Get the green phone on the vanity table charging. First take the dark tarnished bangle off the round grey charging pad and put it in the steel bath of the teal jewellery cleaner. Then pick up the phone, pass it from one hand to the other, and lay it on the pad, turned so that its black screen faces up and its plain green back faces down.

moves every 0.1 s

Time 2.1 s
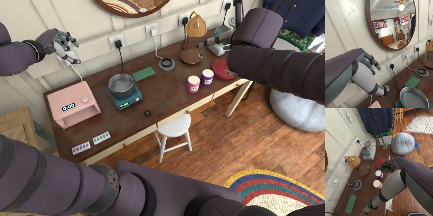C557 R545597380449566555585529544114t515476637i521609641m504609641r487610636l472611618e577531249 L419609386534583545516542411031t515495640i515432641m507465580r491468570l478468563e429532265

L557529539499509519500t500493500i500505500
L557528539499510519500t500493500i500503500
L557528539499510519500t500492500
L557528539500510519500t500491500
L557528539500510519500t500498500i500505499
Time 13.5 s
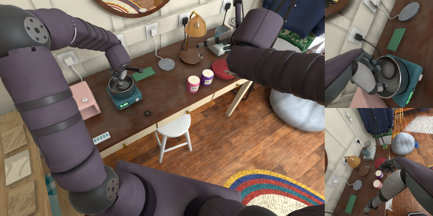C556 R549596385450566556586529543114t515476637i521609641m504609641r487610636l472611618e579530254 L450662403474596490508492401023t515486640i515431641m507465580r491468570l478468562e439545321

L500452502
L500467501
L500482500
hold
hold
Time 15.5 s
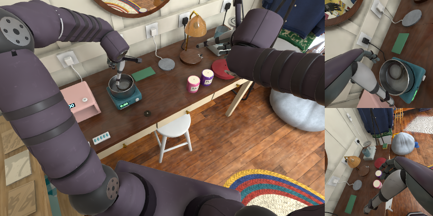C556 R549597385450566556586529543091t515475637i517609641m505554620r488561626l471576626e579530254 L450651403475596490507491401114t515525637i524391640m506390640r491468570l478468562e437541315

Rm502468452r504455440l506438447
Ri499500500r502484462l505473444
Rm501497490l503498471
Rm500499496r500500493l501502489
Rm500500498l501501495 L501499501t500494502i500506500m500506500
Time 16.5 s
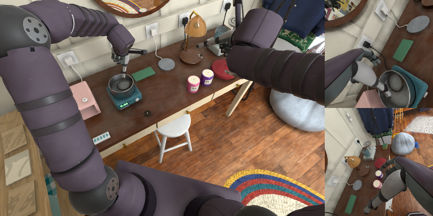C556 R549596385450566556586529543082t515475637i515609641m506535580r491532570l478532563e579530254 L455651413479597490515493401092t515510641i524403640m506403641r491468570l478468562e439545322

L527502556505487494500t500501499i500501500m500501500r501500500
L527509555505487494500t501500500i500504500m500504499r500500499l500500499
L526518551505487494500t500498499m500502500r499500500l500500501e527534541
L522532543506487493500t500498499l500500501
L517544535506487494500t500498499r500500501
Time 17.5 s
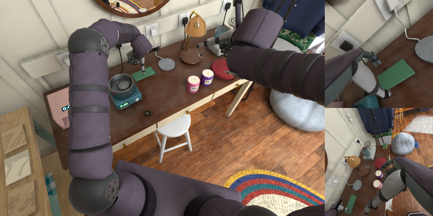C557 R549596385450566556586529543082t515475637i515609641m506535580r491532570l478532563e579530254 L470679443499600499548500412084t515508640i524408640m506408640r491468570l478468562e455571348

L503530506l500500501
L502519504
hold
hold
hold
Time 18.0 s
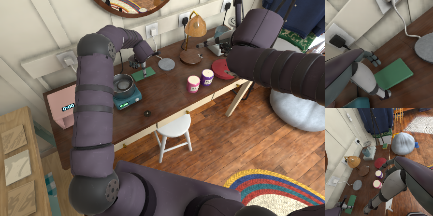C557 R549596385450566556586529543082t515475637i515609641m506535580r491532570l478532563e579530254 L471686445500600500550501414085t515508640i524408640m506408640r491468570l478468563e458577351

hold
L501506499
L501513498e506508504
L500517498e507511505
L500516499
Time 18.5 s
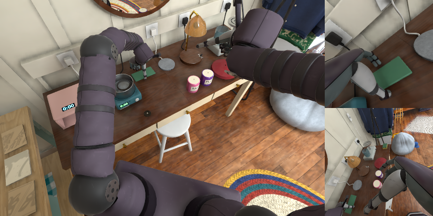C556 R549596385450566556586529543082t515475637i515609641m506535580r491532570l478532563e579530254 L471689445500600500550500414085t515508640i524408640m506408640r491468570l478468563e459579352

L500513499
L500509499
L500506499
hold
R500500499
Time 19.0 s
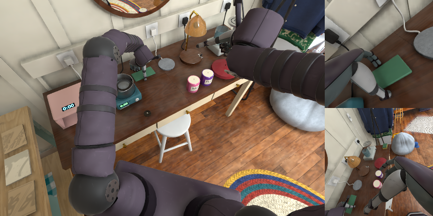C556 R549596385450566556586529543082t515475637i515609641m506535580r491532570l478532563e579530254 L471692445500600501550501414085t515509640i523409640m506408640r491468570l478468563e460580353

Lt500499500
hold
hold
Lt500495500i500505500m500505500
hold
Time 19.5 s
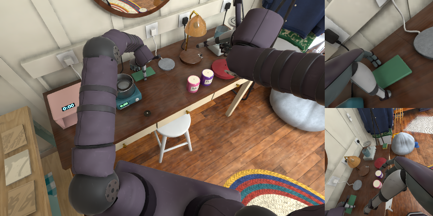C556 R549596385450566556586529543082t515475637i515609641m506535580r491532570l478532563e579530254 L471692445500600501550501414084t515508640i523409640m506409640r491468570l478468563e460581353

Lt500495500i500505500
Lt500495500i500505500m500505500
Lt500495500i500505500
Lt500495500i500505500m500505500
Lt500495500i500505500m501500500
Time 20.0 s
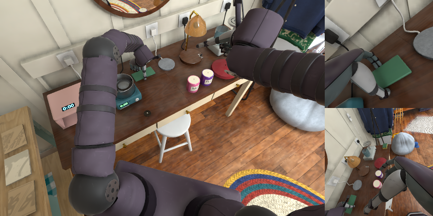C556 R549596385450566556586529543082t515475637i515609641m506535580r491532570l478532563e579530254 L471692445500600501550500414072t515504640i523416640m506417640r491468570l478468563e460581353

Lt500495500i500505500
Lt500495500i500505500
Li500502500m500502500
Lt501486500i500506499m499507499r500499497l500500497
Lt501476500i499511499m499512498r500500496
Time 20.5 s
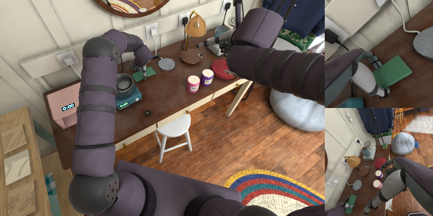C556 R549596385450566556586529543082t515475637i515609641m506535580r491532570l478532563e579530254 L471692445500600500550500414067t515501640i524419640m506418640r491468569l478468562e460581353

L499504498t502473499i499513499m500512498r500500496l500500497
Lt502471498i499514498m500512497r500499496l500499497
Li499514498r500499496l500499497
Lt502470497m500512497r500499497l500499497
Lr500499497l500499497
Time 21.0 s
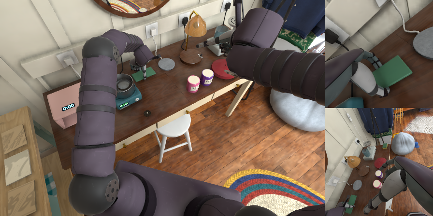C556 R549596385450566556586529543082t515475637i515609641m506535580r491532570l478532563e579530254 L471692445500600500550500414064t515499640i524420640m507420640r491466562l478467556e459581353

hold
R500499501501499500500t500504502i500495500 L499502498r500499497l500499497
R500500509503493499500t500507503i500492502m500500499r500500499l500500499 L499495498
R500501518506487498500t500503501i500497500m500500501r501500500l500499500 L499484499500500500500m499513497r500499498l499499498
R500502526508482497500t500509503i500490501m500500499r500500499l500500499 L498468498503502496500
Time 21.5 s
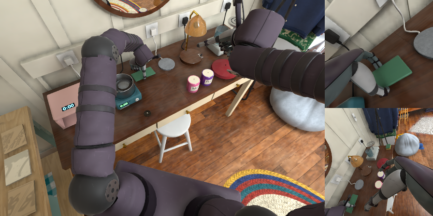C556 R549597388446565554582526550074t515480639i515603641m506535580r492532570l478531562e579530255 L471690445500600500550500414064t515499640i524419641m506420640r491465558l477465552e459580352

R500501528510480497500t500499500i500501499m500500501r500500501l500500501 L498453498506504490500
R499500529510479497500i500503499 L496444497509505485500
R499502529510478497500 L496442497510506482500
R499503528509479498500e484502531 L496444497511507482500
R500501527509480498500l500500499e482502531 L497448497511507482500
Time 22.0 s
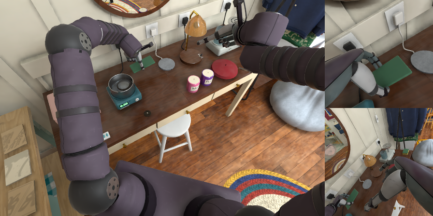C556 R548598399436562545567517572075t515480639i515604640m506535580r491532571l478532563e577531265 L471671444518598510545501411064t515499640i524419641m506420640r491464558l477465552e446566344

R500498526509481498500e485504532 L497448497511507482500
R501497528510481497500e492508535 L497446497511507481500
R501499530510480497500 L500444497511508480500
R501501531510479497500 L505444496512508480500t501472497i499516497r500499499l500499500
R500501531510479497500 L514446495512508480500
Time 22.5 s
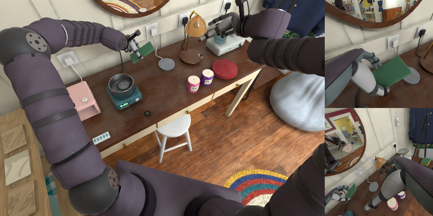C557 R547598411426560532542503591075t515480639i515604640m506535580r491532571l478532562e574535278 L473649444546586521535504406064t515499640i524420641m506420640r491464558l477465552e426562333

R500501531510479498500 L525451494513508479500
R499501531510478498500 L535458492513508479500
R499501531510478498500 L542467491513508479500
R498502531510478497500 L547474490512508479500
R497503530510479498500 L550479489512508479500
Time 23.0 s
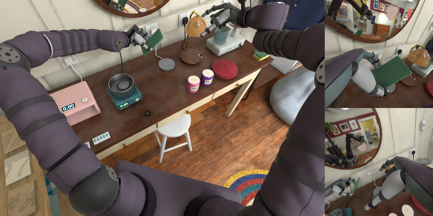C557 R546599423422560517513489599075t515480639i515604640m506535580r491532571l478532562e574545297 L489634441569567528527512404064t514499640i524420641m506420640r491463557l477464552e412568328

R494505529510479498500 L552481489512508479500
R492507528510479498500 L553482489512509479500
R488510525510480498500 L552482489512509479500e485553518
R483513522509482498500 L550483489512508479500e489557520
R479516515506487499500 L546484490511507481500e495555520
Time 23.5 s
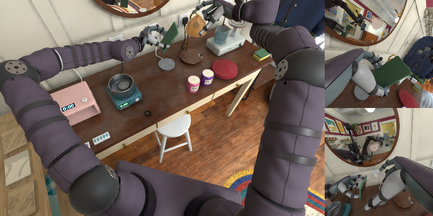C557 R541603433421561503485477596075t515480639i515604640m506535580r491532571l478532562e574562315 L510626437587540527521521404064t514498640i524420641m506419640r491463557l477464552e406584334

R477517509 L540486491509506484500e500550519
R481514503502497500500 L530490493507504488500
R488508500 L518493495
hold
hold
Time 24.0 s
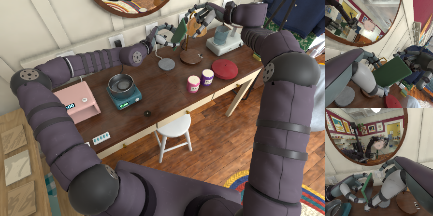C557 R535607435421562500481475595075t515480639i515604640m506535580r491532571l478532562e572568319 L519622435593526526519525405064t514498640i524420641m506419640r491463557l477464552e406596338

L502499499500501499500
L501499499
hold
hold
hold
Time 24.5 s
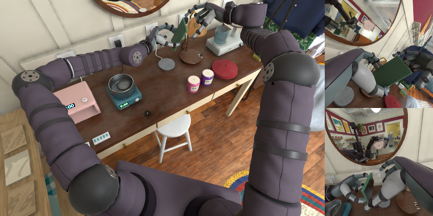C557 R535607435421562501481475595075t515480639i515604640m506535580r491532571l478532562e572568319 L519622435593526525519525405064t514498640i524420641m506419640r491463557l477464552e406598339

hold
hold
R501499497
R501498497
hold
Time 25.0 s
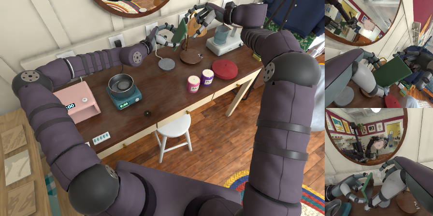C557 R535607435421562501481475595075t515480639i515604640m506535580r491532571l478532562e572568319 L519622435593526525519525405064t514498640i524420641m506419640r491463557l477464552e406598339

hold
hold
R495507499499499503500t500506501i500495500
R488515499497498506500t500507501
R482522500496498507500t500506500i500495500
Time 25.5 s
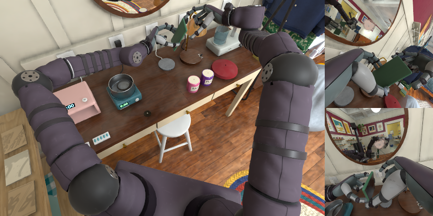C557 R533610435419559498481476595066t515486640i515600640m506535580r491532571l478532562e572569320 L519622435593526525519525405064t514498640i524420641m506419640r491463557l477464552e406598339

R479522500497498506500t500504500i500494500
R481518499498499504500t500504500
R484513498t500505500i500495500
R490507498i500495500
Rt500504500i500495500
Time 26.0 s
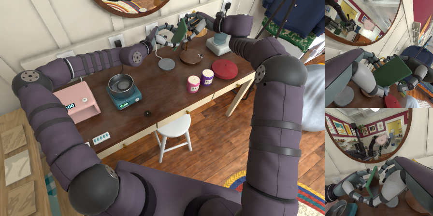C557 R526616435417555496481477595055t515493640i515591640m506535580r491532571l478532562e570572322 L519622435593526525519525405064t514498640i524420641m506419640r491463557l477464552e406598339

Rt500504500i500495500
Rt500504500i500495500
Rt500504500i500495500
Rt500505500i500495500
Ri500495500
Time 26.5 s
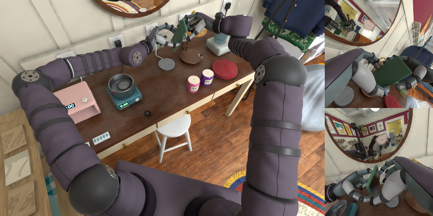C557 R526616435417555496481477595045t515500640i515584640m506535580r491532571l478532562e570572322 L519622435593526525519525405064t514498640i524420641m506419640r491463557l477464552e406598339

Rt500504500i500495500 Lt503472497i498516497m500514497
Rt500499500i500499500
Rt500510500i501489499m500500498r500500498l500500499
Rt500522499i501477496m500500496r500500496l500500497
Rt501531497i502469492m500500496
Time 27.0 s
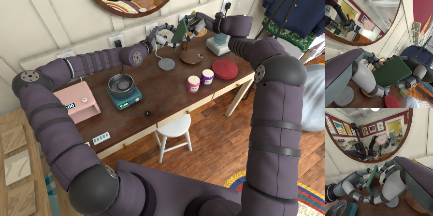C557 R526616435417555496481477595041t515502640i515581641m506535577r491532568l478532560e570572322 L519622435593526525519525405064t515499640i523420641m506419640r491463557l477464552e406598339

Rm500500496r500500496l500501497
Rt502531497i503468492m500500496r500501496l500501497
Rm500500496l500501497
Rm500500496r500501497l500501497
Rm500500496r500501497l500501497
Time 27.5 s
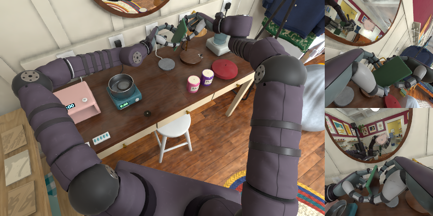C557 R526616435417555496481477595041t515502640i516581641m506535572r491533563l478533556e570572322 L519622435593526525519525405064t515499640i523420641m506419640r491463557l477464552e406598339

hold
Rm501501497r500501497l500501498
hold
Rm500501498r500501498l499501498 Lt501486500i499508499m500507499
Rm500502498r500502499l499501499 Lt499500500i500500501m500501500
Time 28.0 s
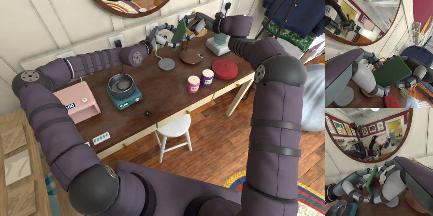C557 R526616435417555496481477595041t515502640i516581641m507536567r491535558l478535553e570572322 L519622435593526525519525405064t514499640i523419641m506419640r491463557l477464552e406598339

Lt500502500i500498500m500498500
Lt500504500i500496500m500496500
Lt501509500i500489500m500489500r500502503l500501502
Lt501511500i500489500m500489500r500502506l501503506
Lt501506500r500502506l501503507
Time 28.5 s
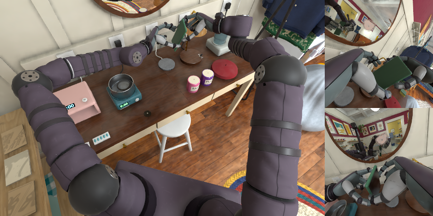C557 R526616435417555496481477595042t515502640i516581641m507538566r491537558l477535552e570572322 L519622435593526525519525405089t515511640i523407641m507407641r491466562l478467556e406598339

Lt500500499m500498500r500501507l501502506
L493497496t500498500r500502506l500501504
L480494493t500499500r500502505
Rt503532496 L467490490499500503500l500500502
R500498498 L459487488498500508500l500500501
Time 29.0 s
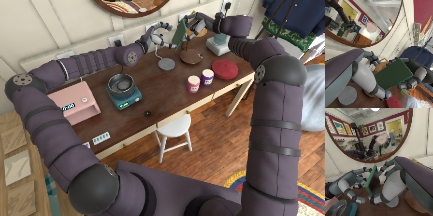C557 R526616435417555496480477595042t515502640i516581641m507538566r491537558l477535552e570572322 L514621434593526525519525405088t515510640i523406641m507407641r491468569l478468562e402599335

R502499500501500499500 L456486488497500514500
R505501505502500498500 L456486489495500519500
R505506510504499494500 L457487491494500522500e484481474
R500512513507498488500 L458488492494500523500e488480477
R493517514510497483500 L458490493494500523500e492479480
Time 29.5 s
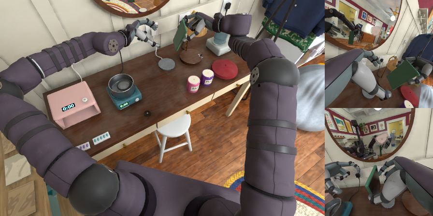C557 R527619438421562498477475594042t515502640i516581641m507538566r491537558l477535552e569576324 L495618431582552523513522403088t515509640i523406641m507407641r491468570l478468562e394591324

R487519514511496480500 L459491493494501523500e496479483
R485521514512496479500t504531496 L461492494494501522500e499479486
R485521514512497479500 L466493495494500519500e501481489
R485522514513497479500 L475494496496500515500e502485493
R485521513513497479500 L485496497e502491497
